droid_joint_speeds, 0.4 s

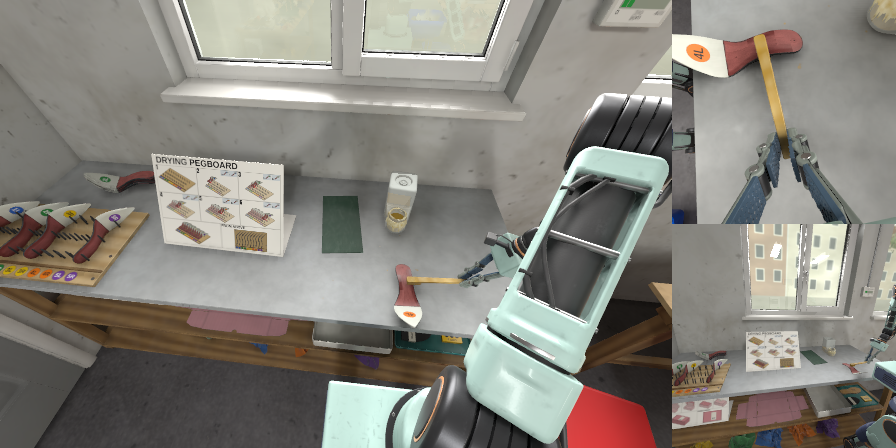R joints 28 53 -13 99 42 50 15, 442 -197 50, 5 40 -91, 99 7 8, 13. Torso joints 408. Base. Head 6 49. Camera -2 143 761, 66 7 -75, 10 -99 0

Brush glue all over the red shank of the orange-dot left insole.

[0.04, 0.05, -0.05, -0.13, -0.06, 0.08, 0.02, 0.93, 0.000, 0.000, 0.000, 0.000, 0.00, 0.00]
